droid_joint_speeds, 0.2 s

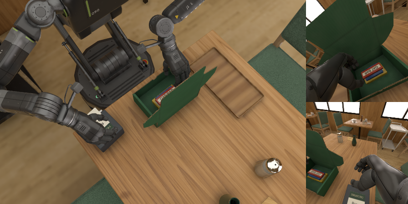R joints 62 70 -35 112 86 -66 46, 505 -268 963, 0 53 -85, 100 1 0, 33, tips 15 23 124, 21 70 125, 4 71 125, -12 71 122, -27 73 109. L joints 114 29 -105 120 57 -75 101, 480 35 882, 4 -11 -99, -100 0 -4, 44, tips 15 -17 125, 21 -76 126, 4 -76 125, -13 -77 121, -27 -79 109. Torso joints 191. Base. Camera 808 -311 1891, -28 21 -94, 63 78 -1

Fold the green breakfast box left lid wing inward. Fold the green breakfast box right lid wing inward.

[0.00, 0.00, 0.00, 0.00, 0.00, 0.00, 0.00, 0.66, 0.000, 0.000, 0.000, 0.000, 0.000, 0.000, 0.000, 0.000, 0.000, 0.000, 0.000, 0.000, 0.000, 0.000, 0.000, 0.00, 0.02, 0.00, 0.00, 0.00, 0.01, -0.02, 0.54, 0.000, 0.000, 0.000, 0.000, 0.000, 0.000, 0.000, 0.000, 0.000, 0.000, 0.000, 0.000, 0.000, 0.000, 0.000, 0.000, 0.000, 0.000, 0.00]
